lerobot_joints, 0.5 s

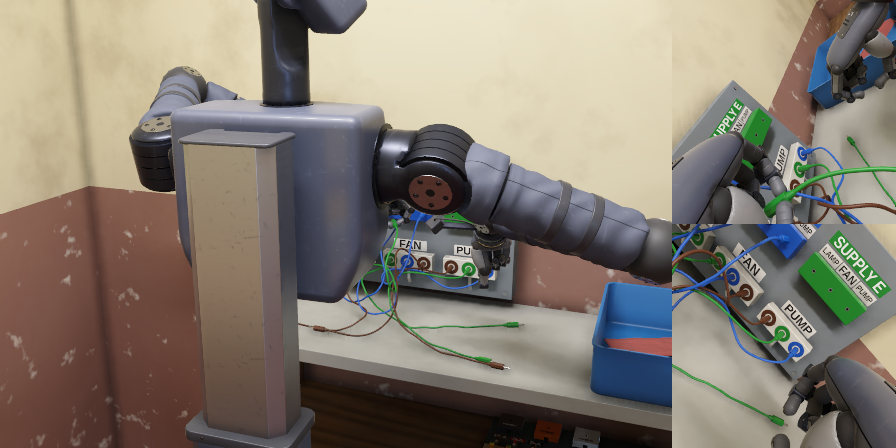R joints 26 69 -49 136 24 -64 56, 437 -239 136, 14 -4 -99, 97 21 13, 9, tips 17 30 106, 18 64 108, 7 44 74, -10 40 66, -21 39 60. L joints 105 28 -124 107 45 -11 51, 519 -37 208, 19 -25 -95, -36 88 -30, 0, tips 19 -37 105, 19 -57 107, 7 -45 63, -10 -43 56, -22 -42 51. Torso joints 762. Base. Camera -971 -456 673, 90 34 -28, 35 -94 -2
{"right_j1.pos": 25.5, "right_j2.pos": 68.8, "right_j3.pos": -48.7, "right_j4.pos": 136.5, "right_j5.pos": 23.6, "right_j6.pos": -64.2, "right_j7.pos": 55.7, "right_grip.pos": 9, "right_thumb_x.pos": 17.5, "right_thumb_y.pos": 30.2, "right_thumb_z.pos": 106.3, "right_index_x.pos": 17.9, "right_index_y.pos": 64.1, "right_index_z.pos": 107.7, "right_middle_x.pos": 6.5, "right_middle_y.pos": 43.5, "right_middle_z.pos": 74.3, "right_ring_x.pos": -10.1, "right_ring_y.pos": 39.8, "right_ring_z.pos": 65.7, "right_little_x.pos": -21.4, "right_little_y.pos": 38.7, "right_little_z.pos": 60.0, "left_j1.pos": 105.3, "left_j2.pos": 28.1, "left_j3.pos": -123.7, "left_j4.pos": 107.2, "left_j5.pos": 44.9, "left_j6.pos": -10.8, "left_j7.pos": 50.9, "left_grip.pos": 0, "left_thumb_x.pos": 18.8, "left_thumb_y.pos": -37.1, "left_thumb_z.pos": 104.8, "left_index_x.pos": 18.6, "left_index_y.pos": -56.7, "left_index_z.pos": 107.0, "left_middle_x.pos": 6.6, "left_middle_y.pos": -44.7, "left_middle_z.pos": 62.5, "left_ring_x.pos": -10.1, "left_ring_y.pos": -43.4, "left_ring_z.pos": 55.8, "left_little_x.pos": -21.8, "left_little_y.pos": -41.5, "left_little_z.pos": 51.1, "t1.pos": 761.6, "forward.pos": 0.0, "left.pos": 0.0, "turn_left.pos": 0.0}

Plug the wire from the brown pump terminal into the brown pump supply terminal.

{"right_j1.pos": 13.5, "right_j2.pos": 69.2, "right_j3.pos": -52.0, "right_j4.pos": 136.3, "right_j5.pos": 8.7, "right_j6.pos": -72.4, "right_j7.pos": 74.7, "right_grip.pos": 9, "right_thumb_x.pos": 17.5, "right_thumb_y.pos": 30.2, "right_thumb_z.pos": 106.0, "right_index_x.pos": 17.9, "right_index_y.pos": 63.9, "right_index_z.pos": 107.6, "right_middle_x.pos": 6.5, "right_middle_y.pos": 43.9, "right_middle_z.pos": 73.8, "right_ring_x.pos": -10.2, "right_ring_y.pos": 39.9, "right_ring_z.pos": 65.2, "right_little_x.pos": -21.2, "right_little_y.pos": 38.6, "right_little_z.pos": 60.1, "left_j1.pos": 110.2, "left_j2.pos": 8.0, "left_j3.pos": -136.4, "left_j4.pos": 86.2, "left_j5.pos": 43.8, "left_j6.pos": 16.8, "left_j7.pos": 55.7, "left_grip.pos": 0, "left_thumb_x.pos": 19.9, "left_thumb_y.pos": -55.1, "left_thumb_z.pos": 93.8, "left_index_x.pos": 23.6, "left_index_y.pos": -36.7, "left_index_z.pos": 90.1, "left_middle_x.pos": 6.6, "left_middle_y.pos": -44.7, "left_middle_z.pos": 62.4, "left_ring_x.pos": -10.2, "left_ring_y.pos": -43.7, "left_ring_z.pos": 55.5, "left_little_x.pos": -21.2, "left_little_y.pos": -40.7, "left_little_z.pos": 51.8, "t1.pos": 761.4, "forward.pos": -0.1, "left.pos": 0.0, "turn_left.pos": 0.0}
